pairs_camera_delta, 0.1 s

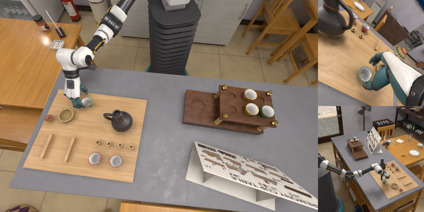R -398 -37 775, -3 41 91, -10 91 -41, 64, tips 15 7 125, 24 86 126, 6 86 125, -10 40 66, -22 40 59. Base. Camera 791, 3 -40 -91

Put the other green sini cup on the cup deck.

position x=+0 y=+1 z=+3 thumb thumb_x=+0 thumb_y=+0 thumb_z=+0 index index_x=+0 index_y=+1 index_z=+0 ring ring_x=+0 ring_y=+0 ring_z=+0 little little_x=+0 little_y=+0 little_z=-1 | base forward=+0 left=+0 turn_left=+0.0
